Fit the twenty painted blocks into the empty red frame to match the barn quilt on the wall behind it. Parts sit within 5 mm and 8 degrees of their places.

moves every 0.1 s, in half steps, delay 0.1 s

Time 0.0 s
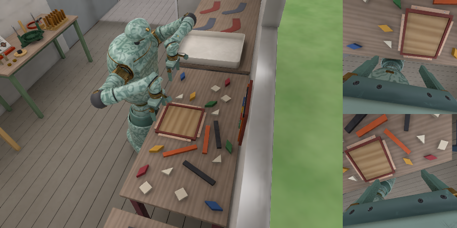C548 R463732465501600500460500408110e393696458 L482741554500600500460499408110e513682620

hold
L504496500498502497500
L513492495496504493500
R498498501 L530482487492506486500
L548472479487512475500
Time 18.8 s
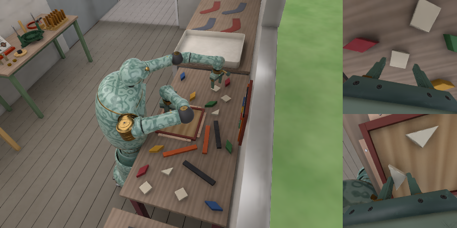C548 R471799519500600500595500470037e498728454 L559799588500600500427500431073e487739598

R499518503 L502534496
R498516501 L500530500
R497516499 L497524499
R499516498 L499514498
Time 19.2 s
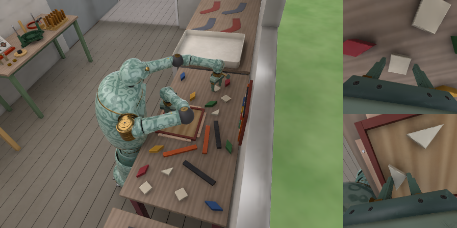C548 R471803519500600500595500470037e498731455 L559807588500600500428500431073e487743597

R500512500
R500508500 L500500500
R497504499
hold
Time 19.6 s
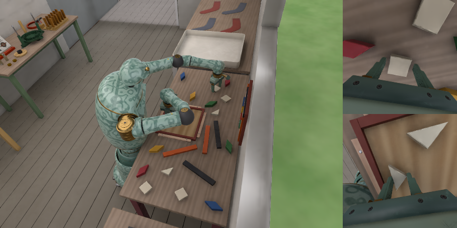C548 R471806519500600500595500470037e498733455 L559808587501600500428500431073e488744596

hold
R499500498502500499510 L497498499500500500475
hold
R499500498500500500500 L500498500
R498500501
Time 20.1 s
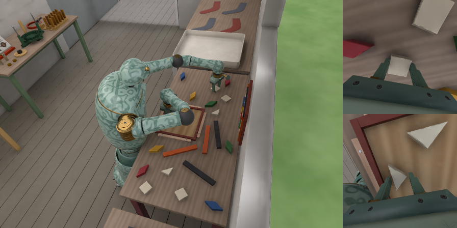C548 R471806519500600500595500470047e499733454 L559808587501600500428500431053e488744596

R498492501 L500492500
R498478501 L497478499
R504468495500502500500 L494464497
R513464490500504500500 L486454492500498500500e492468521
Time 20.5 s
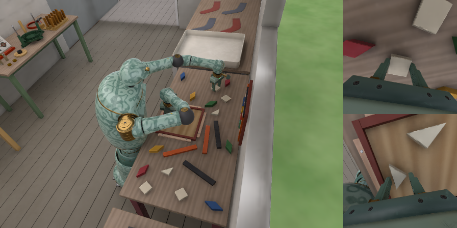C548 R471803519500600500595500470047e498730454 L559805587501600500428500431053e487742598

R525470480500510500500 L473452481498494501500
R541486467500520500500 L456462468498492501500
R558496452500528500500e504500432 L437476456500488500500
R575500439500532500500e501506420 L418490444501484502500
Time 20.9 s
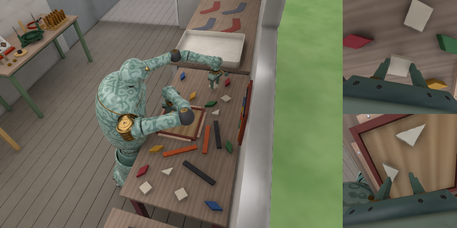C548 R476798515500600500593500462047e499727448 L554797583501600499431500428053e484736604

R585500431500536500500e497502416 L407496437499484503500
R590500428500540500500e492502416 L400500434497484502500
R592498427499542498500 L399498432498482501500
R593500426497542499500 L398498430499480503500
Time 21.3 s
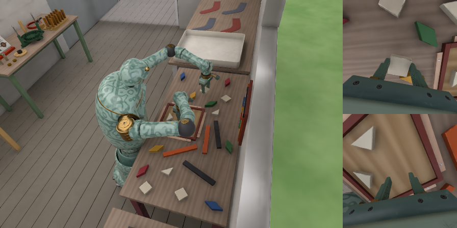C548 R495798500500600501579501439047e498728429 L534796571501600500440501420053e476731614

R593500426497540499500 L398500430499482503500
R593500426499540498500 L398500430499482503500
R593498426499542498500 L398498430499482503500
R593498426499542498500 L398498430499482503500
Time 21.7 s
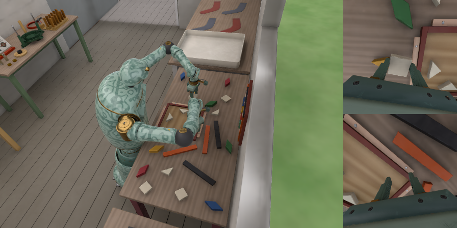C548 R518798482500600500552500415047e494729414 L509796554501600500453500412053e474726615

R593498426499540498500 L405500433498482501500
R593500426499540498500 L412500438498484501500
R591500430499540498500 L423504448498486501500
R583500437499536498500 L437510456499488503500
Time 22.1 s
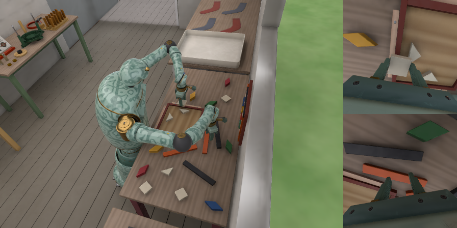C548 R539798465499600500523500403047e493730411 L489796540501600500464500407053e478722609

R571498447499530498500 L453512467499492503500
R558498456499524498500 L468510477500494500500
R542500468499518498500 L480506486
R528504481499512498500 L489502493
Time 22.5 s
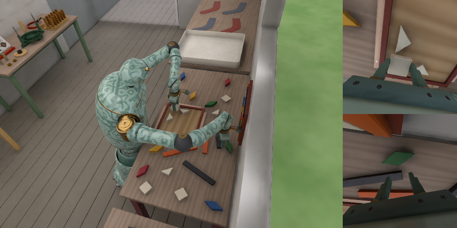C548 R552798454499600500503500400047e494732413 L481798535500600500470500405053e482722604

R517504490499508498500
R509502495499504498500
hold
hold
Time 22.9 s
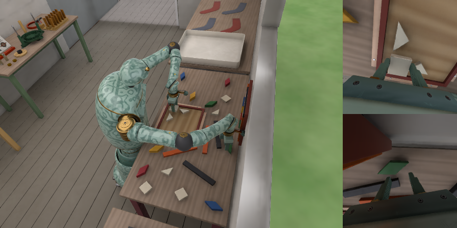C548 R557799451500600500496500400047e495734415 L479799534500600500470500405053e482722603

hold
L499508498
R500498500 L498516497
L499520498497500499500
L500518500
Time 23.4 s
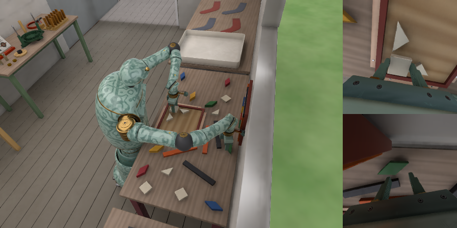C548 R557799451500600500496500400047e495733415 L479801533500600500470500405053e483723602

L498518501
L499518498
L499514498
L500508500
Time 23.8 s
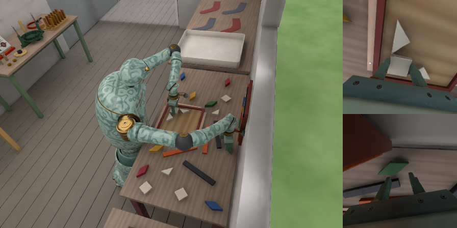C548 R557799451500600500497500400047e495733415 L479805533500600499470499405053e484727602

hold
hold
hold
L498500501500500500510
L498500501500500500508
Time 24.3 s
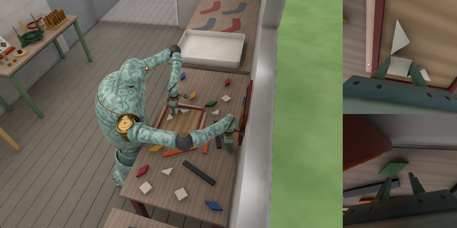C548 R557799451500600500497500400047e495734415 L480806533500600499470499405053e484727602

hold
hold
R492498502 L500492500
R480500505 L500478500
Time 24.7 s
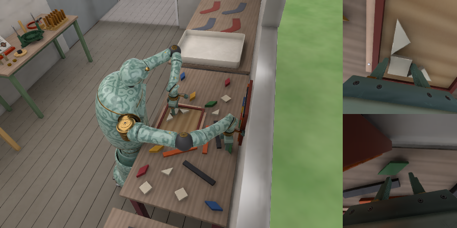C548 R557799451500600500497500400047e495734415 L479806533500600499470499405061e484728602

R478498506 L502468496500498500500
R484498505 L511462491500494500500
L528468484500484500500
L546486475502472499500
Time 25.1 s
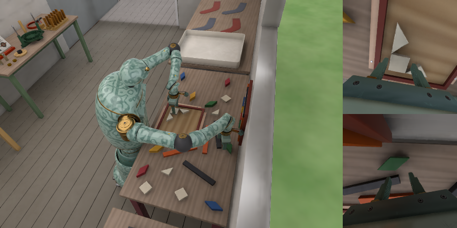C548 R553799453500600500497500400047e494733412 L482799532500600499474499403061e483721601

L565498464502460499500
L583500456500452500500
L593498449500446500500
L598500446500442500500
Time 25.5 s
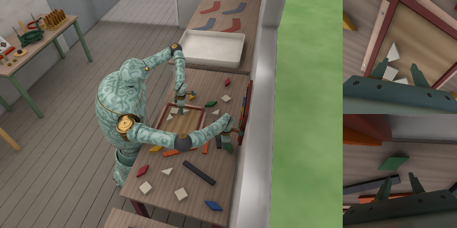C548 R553799452500600500497500400047e494733412 L497798523500600500506500400061e488720590

L602500444499438498500
L602500444501438497500
L598500446501442497500
L592500450499446498500
